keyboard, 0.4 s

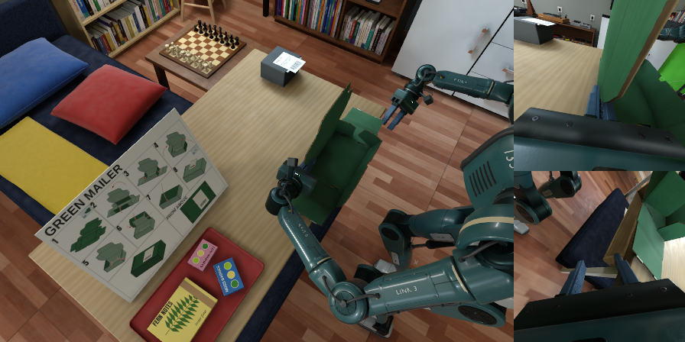R 490 917 784, -53 65 -54, -70 -70 -15, 52. L 171 831 560, 53 25 81, 83 3 -56, 3. Base. Camera 1704, 0 85 53, 100 0 0

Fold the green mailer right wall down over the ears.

R> a17 s24 L> x2
